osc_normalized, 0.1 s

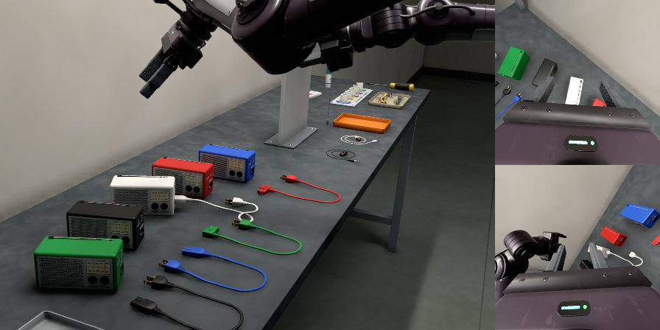R 616 248 1144, 55 77 -33, 23 -52 -82, 46. L 643 522 1082, 15 63 -77, 99 -10 11, 90. Camera -464 658 1319, 90 -28 -34, -28 -96 5

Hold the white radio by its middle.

[-0.002, 0.028, 0.007, -0.094, -0.187, 0.100, 0.17, 0.054, 0.009, 0.021, -0.094, 0.066, -0.057, -0.64]
